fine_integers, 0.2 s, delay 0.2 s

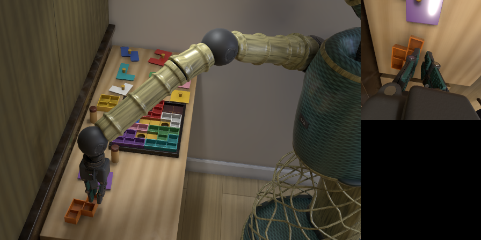R 955 77 70, -1 1 -100, -88 47 1, 15. Camera 1086 1117 1291, -27 -71 -65, -95 29 7
95498,7690,6985,16185,-26851,-152,1500

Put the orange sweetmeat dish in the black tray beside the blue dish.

96154,8100,6440,15862,-27109,-54,1500
